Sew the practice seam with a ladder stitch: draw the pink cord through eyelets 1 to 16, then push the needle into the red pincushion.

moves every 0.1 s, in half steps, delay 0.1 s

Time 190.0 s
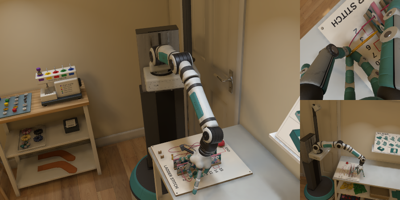C529 R529762532466594509592531524004t500490646i597468642m506508646r493508646l400468640e526653612

R498498503l502500501
hold
R498500506494504513500
R500504513489508530500l502501501
R499508520492506529500
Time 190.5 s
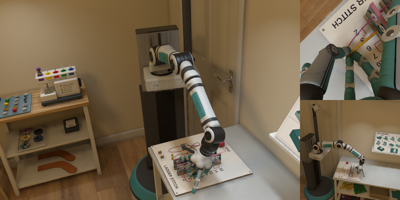C529 R529762532459591507590538521004t500490646i600467640m506508646r493508646l402468641e527653612

R495506522498504519500l503501501
R490504528504502511500
R487506536509500505500l503501502
R487504536509500502500l504501502
R488502534506500502500
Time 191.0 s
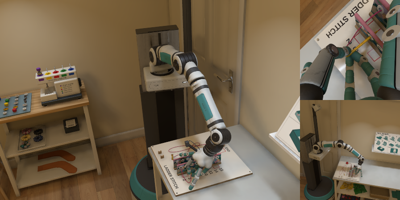C529 R527764540448585510584550520004t500490646i600467640m506508646r493508646l406470643e532655614

R489500533
R492498529
R493496518501500498500
R497498508
hold
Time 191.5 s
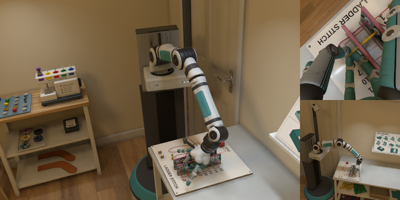C529 R525764546447584511584550522004t500490646i600467640m506508646r493508646l410471645e531649615

hold
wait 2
Rt500503498i503499498m497497498r502498498l495499498
Rt500499499i507498494m500501499r500501499l487496492
Rt500495500m502504500r498504500l481494487
Rt500495501i511496490l483494488
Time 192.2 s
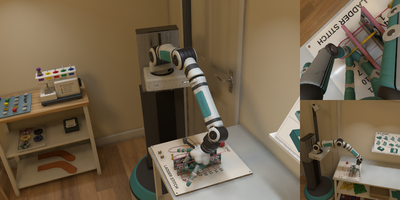C529 R525764546447584512584550522006t500489646i603467638m507509646r493509646l402468640e531649615

Rt500496501i511496490m502503501
Rl495498496
Rm501502500
Ri504499496m501502500l499500499
hold
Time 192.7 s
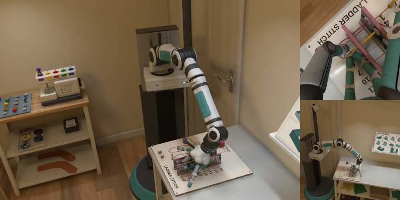C529 R525764546447584512584550522014t500484646i611464631m508512646r491512646l388463630e531649615

R499498502m502502501
R503498487m502501501
R506498469m502501501
R499498463504512488500m500499500
R487496472510528472500
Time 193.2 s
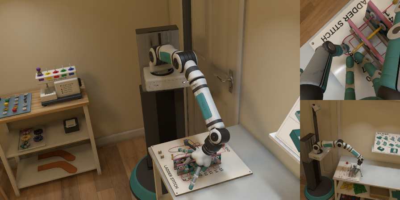C529 R527764542448585513585549521015t500484646i610464631m510513647r491512646l387463629e532653614

R477494487512534466500
R475494503509530469500
R479496519505518481500
R485496532503506492500
R490496535
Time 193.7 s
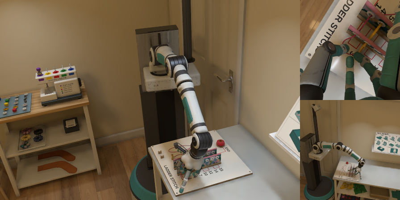C529 R522764542474592530597526502015t500484646i610464631m509512647r491512646l387463629e521656610

R489498533
R491498521
R495496509
R503482500497494500500
R511464493490486500500
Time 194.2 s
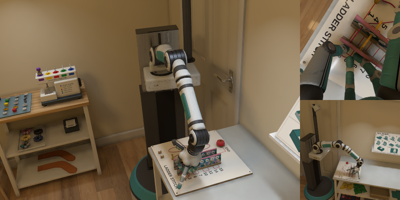C529 R521764547474592530597526503014t500484646i610464631m508513646r491512646l387463629e520649612

R511458506484474500500
R508462529479464501500
R505464542476458501500
R499472550475456503500
R489488563476456504500
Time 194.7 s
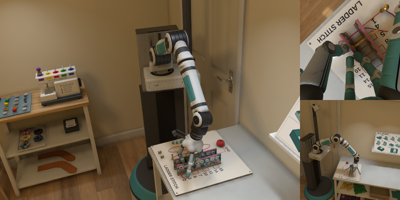C529 R523754552468595503592530527014t500484646i610464631m509512646r491512646l387463629e523628621

R483498573478456505500
R484506569481460505500
R488520557483468502500
R491530544486474502500
R494536526492484501500
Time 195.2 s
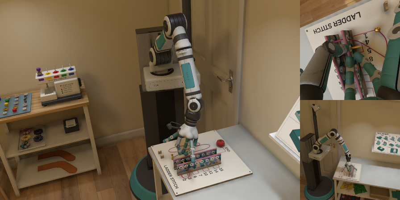C529 R520756567470591473576540552014t500484646i610464631m509512646r491512646l387463629e523612634

R497540508
R494534498
R490520497
R490506500500500500500
R494500501
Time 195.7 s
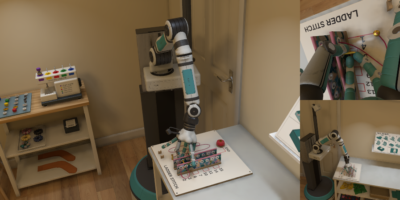C529 R519764569471591470573542554014t500484646i610464631m509512646r491512646l387463629e524616631

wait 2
Rt500501500i502499498m499500500
Rt500504500m497497500r502497500
Rt500505500m497496500
Rt500505500r503496500
Rt500503499i502500498m498497499r502498499l501500501
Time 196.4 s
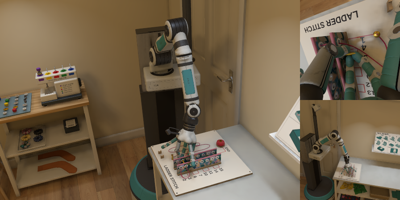C529 R519765569471591470573542554008t500488647i611464631m507510647r492510647l387463629e524616630

Rt500505497i500501500m497495497r504496497l504501503
Ri496502504l506502505
Rt500505497i494502505m496495496r503496497l506502505
Ri495501504m496495497r503497498l506502505
R496496505497512495500i495501504l506502505
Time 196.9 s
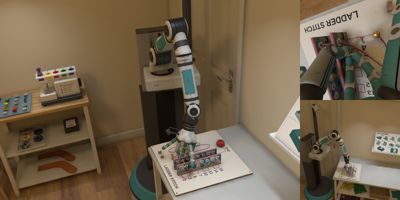C529 R519764569471591470573542554004t500490646i605466636m506509646r493507645l393465634e523616630

R494496511493526489500t500505497i496501503l506502504
R492496519492532488500t500506497m496495497r504496498l506502504
R490494528492532488500t500507497i498501501m495495496r504496497l506502504
R488492541497522495500m495494496r504495497l507502504
R485492552504508501500i499500501r505495496l507502504
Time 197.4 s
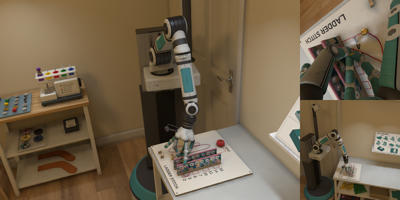C529 R517764573471591471587538532003t500491646i600468640m507508646r494507646l402468641e523614632

R482486555512502504500i496501503r504495496
R482478555521500506500t500505497m495495497r503495497l504502502
R483466548527500511500i499500501
R485456542533502513500t500504498i502499499m495496497l503501501
R489450540537504511500r503496498
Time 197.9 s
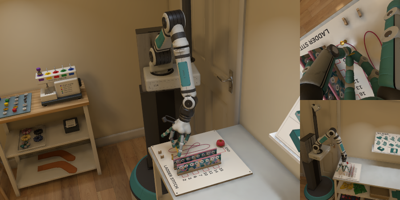C529 R513757588464592487585538537003t500491646i597468642m507507647r494507646l409471645e521608637

R490434545541510507500t500503498i503499498m496497497l500499500
R489418550541518500500r503497498l498499499
R498420544535532492500i503499498m497497498l496499498
R509436530523550487500t500503499l495499498
R525470504502572488500t500503498r503497497
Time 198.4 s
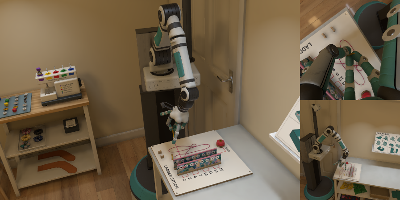C529 R512739601467591525592525530004t500490646i601467639m507508647r494507646l408470644e517601645

R540500478483588492500t500504498m496497497l499500499
R547514463478596498500
R544516458479600501500m496496497r503496497
R541516451479600504500t500505497m495495497r504495497l501500501
R538516446482600506500t500506497i499501501l502501502
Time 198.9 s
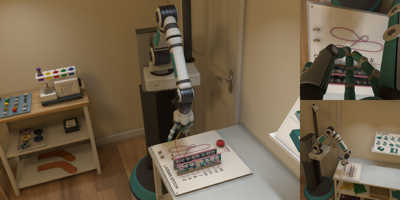C529 R524740593495596527582519446003t500490646i602467639m507507646r494507645l407470643e514602642

R530516437485602509500l503501502
R521518432488602511500i498501501l503501501
R511518432491600511500t500504498m496496497
R502516433493598512500t500503498m496497497r503496497
R492516433496600515500t500503499i498500501l498499499
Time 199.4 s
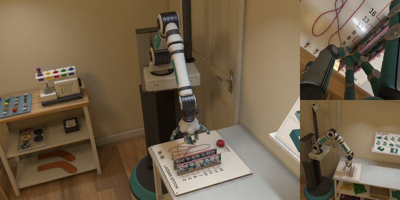C529 R531746574504599515499515401003t500491646i599468640m507507647r494507646l410471645e515609635

R482518432499602514500t500503499m497498498r503497498l496498498
R473522438502602514500l495498498
R464522446503600512500r503498499l496499498
R464522456505586509500t500503498l496499498
R471520466505566507500i501500499m497498499r502499499l496499498
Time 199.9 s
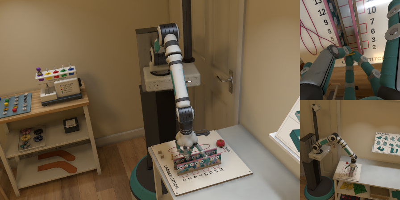C529 R525752557504599513417510445004t500490647i598468641m507507646r494507646l405469642e513620625

R482520483502538504500t500502499i503499498m498499499l495498497
R492520497499514502500t500501499i505499497r501500499l495498496
R498514503i505498496l495498496
Ri504499497l495499497
Rt500504498m498498499r503498499l497499498
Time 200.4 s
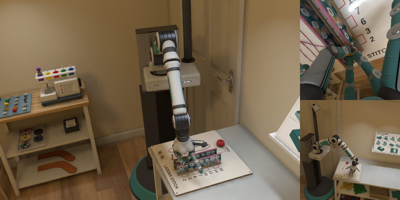C529 R522756553504599513406509467004t500490646i602467638m506507646r493508646l398467637e511626620

Rt500507497i497501502m496496498r504496498l504501502
Rt500507496i494502504m496496497r505495497l505502503
Rt500505497i495502503m497497497r504497497l504501503
Rt500501499i501500499m499499499r501499499l499500500
R500500503t500499500i505498497m500501500r500501500l496499498
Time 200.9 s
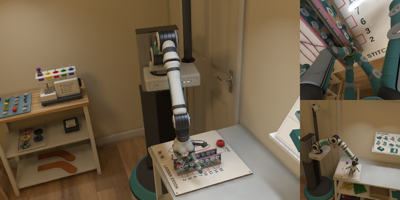C529 R522756553504599513406508467003t500491646i599468640m506507646r493507646l400467639e511626620

Rt500499500r499501500
Rt500499500m501501500
Rt500499500r500501500
Rt500497500m503503501r499503500l499500499
Rt500497500m504504501
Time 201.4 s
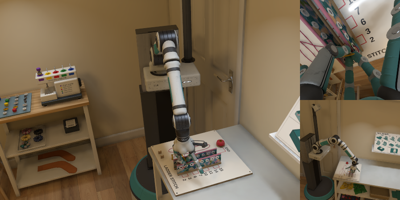C529 R522757553504599513406509467006t500488646i604466637m506508645r492508646l396466637e511626620

Rm504504501l500500499
Rm504505502l501500500
Rm504504502
hold
Rm503504502
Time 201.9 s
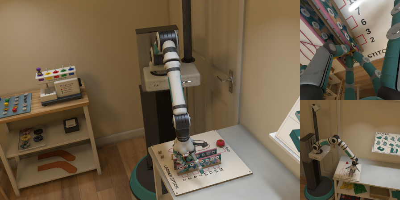C529 R522757553504599513406509467012t500486646i604466637m509510645r491511646l397467637e511626620

Rm503504502
R498498503
R494488513493502502500m503504503
R491478524485506503500
R493480535474508507500i502500498m500500501r500501500l497499498
R493492541466510511500t500499500i505499496m498498499l494498496
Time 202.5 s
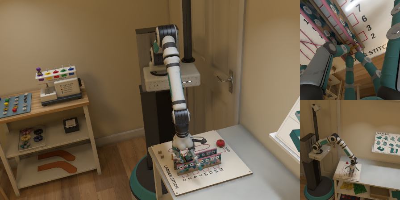C529 R521754556502600505405504469015t500486646i604466637m512514648r491511646l397466637e511621624

R492498542463510511500i507498494l493498495
R491500544464508510500i506498495m498499499r500501500l495498495
R492502545474506507500i504498496l497499497
R494504539483504505500l497499497
R497504520l498499498
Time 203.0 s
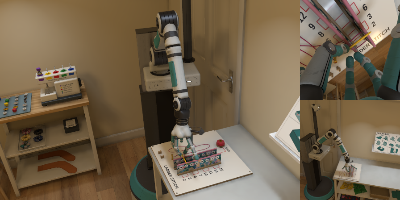C529 R519754567493597476403487478015t500485646i611464630m510513647r491512646l391464632e513608636

R498500506497500500500i501500499l496499496
hold
hold
R499508502l497499497
R500516500500498500500
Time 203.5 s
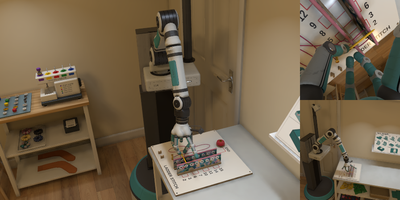C529 R519755568492596473403486478015t500485646i612463629m509513647r491512646l390464632e514607637

R498516499
R497512500l497499497
hold
Rl497499497
hold
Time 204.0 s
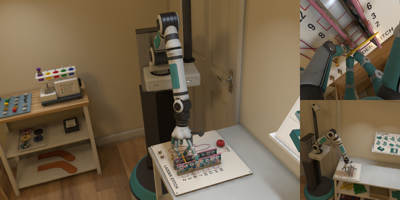C529 R519758568492596473404486477014t500485646i612463629m509513646r491512646l389464631e514609635

hold
Rt500503500m498497500r502498500l498499498
Rt500504500m497496500r503496500
Rt500504500
Rt500503499i500500501m498498499r502498499l500500499
Rt500501500i501500500m499499500r501499500l500500499
Rt500502499i499500500m498498499r502498499
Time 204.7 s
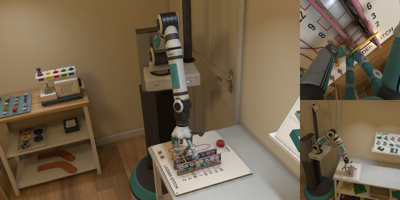C529 R519758568492596473404486477007t500489646i613463629m507509647r493509647l388464630e514609635

Rt500505497i498501502m496496497r503496497l499500499
Rt500508495i494502505m495493495r505494495l502501502
Rt500506496i494502505m495494496r505495496l504501504
Rt500506496i494502505l505502504
R499488502501500498500i494502505r505495496l505502504
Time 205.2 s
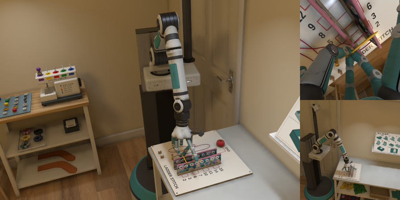C529 R519758568492596473404486477004t500491645i608465633m506508646r493508646l394465635e514609635

R499472502i494502504l505502504
R494454501502498497500i494502504l505501503
R493440499506496492500i494502504l502500501
R494434498509496489500i493502504l501500500
R494426498509496489500i493502504l503501502
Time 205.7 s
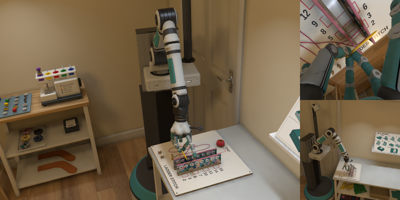C529 R519749568496597476404490476004t500490645i599468640m506508646r494508646l401468640e512604640

R496400499509494489500i493502504l505502503
R496374499506496489500i494502503
R497362500501498493500
R496362502495498496500l502501501
R496364502492500497500
